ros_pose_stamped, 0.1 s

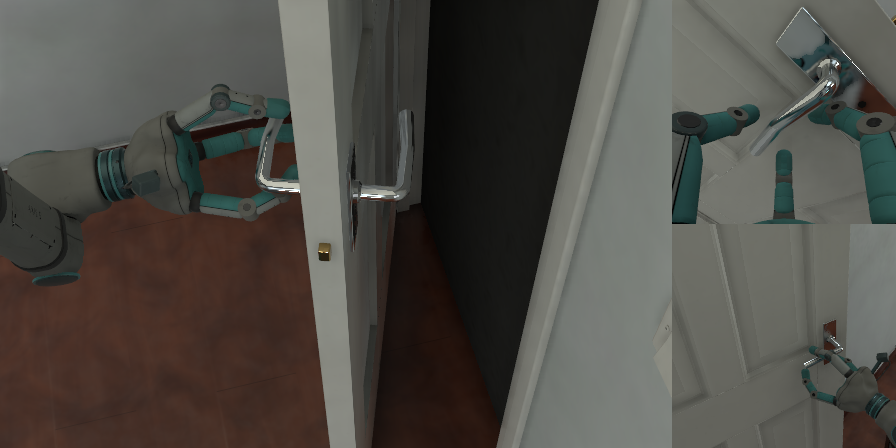R 602 30 1007, 61 -78 14, -8 -23 -97, 63, tips 0 -42 179, 36 21 179, -36 21 179. Camera 23 -437 1918, 46 32 -83, 52 -85 -4
pose: {position: {x: 0.6021, y: 0.0302, z: 1.0075}, orientation: {x: -0.279, y: 0.594, z: -0.734, w: 0.171}}
gripper: {position: 0.0635}
thumb: {thumb_x: 0.0000, thumb_y: -0.0419, thumb_z: 0.1790}
index: {index_x: 0.0359, index_y: 0.0206, index_z: 0.1791}
middle: {middle_x: -0.0358, middle_y: 0.0207, middle_z: 0.1786}

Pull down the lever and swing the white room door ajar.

pose: {position: {x: 0.5976, y: 0.0364, z: 1.0071}, orientation: {x: -0.279, y: 0.598, z: -0.732, w: 0.172}}
gripper: {position: 0.0752}
thumb: {thumb_x: 0.0000, thumb_y: -0.0478, thumb_z: 0.1790}
index: {index_x: 0.0417, index_y: 0.0245, index_z: 0.1791}
middle: {middle_x: -0.0415, middle_y: 0.0245, middle_z: 0.1786}
